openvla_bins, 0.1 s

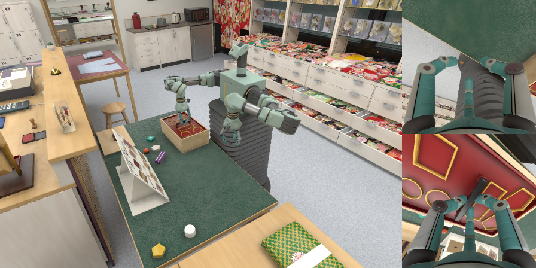R -121 -89 1685, 6 84 54, 53 43 -73, 19, tips 0 -13 148, 16 12 149, -15 12 148. L 170 37 1346, 4 84 54, -100 6 -1, 50, tips 0 33 146, 28 -17 147, -29 -16 146. Base. Camera 972, -4 -84 -55

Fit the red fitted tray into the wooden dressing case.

128 133 130 128 128 128 6 128 128 128 128 128 128 128 128 128 128 128 128 128 128 128 90 128 128 128 128 128 128 128 128 128 128 128 128
